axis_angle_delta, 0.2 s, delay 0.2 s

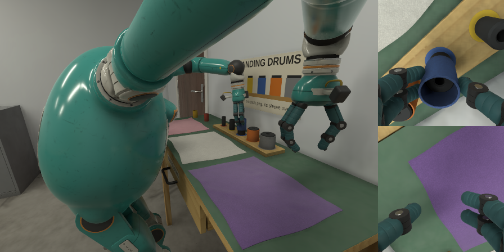R 394 -379 1000, -1 0 -100, -91 42 1, 44, tips 0 -31 145, 12 30 147, -12 30 147. L 511 31 942, 9 -10 -99, 70 71 -1, 35, tips 0 26 145, 12 -25 146, -12 -26 146. Base. Camera 28 -640 1160, 31 91 -28, 94 -33 -5

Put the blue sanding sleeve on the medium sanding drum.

right gripper: 4.4; thumb: 0.0 0.0 0.0; index: 0.0 0.0 0.0; middle: 0.0 0.0 0.0
left position: 0.0 0.0 -1.7; gripper: 2.0; thumb: 0.0 -1.0 -0.3; index: 0.0 0.8 -0.2; middle: 0.0 0.9 -0.2
